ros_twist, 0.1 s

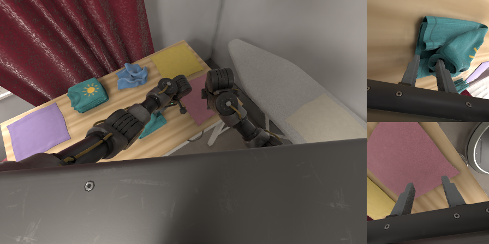R 478 -155 988, 21 0 -98, -98 1 -21, 50. L 503 86 888, -8 58 -81, -44 71 55, 30. Base. Camera 109 -5 1617, 40 -4 -91, -9 -100 0

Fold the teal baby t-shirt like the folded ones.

right_twist: {linear: {x: 0.000, y: 0.000, z: 0.000}, angular: {x: 0.00, y: 0.00, z: 0.00}}
right_gripper: {position: 0.050}
left_twist: {linear: {x: 0.018, y: -0.027, z: 0.013}, angular: {x: -0.19, y: -0.10, z: -0.03}}
left_gripper: {position: 0.040}
cmd_vel: {linear: {x: 0.000, y: 0.000}, angular: {z: 0.00}}
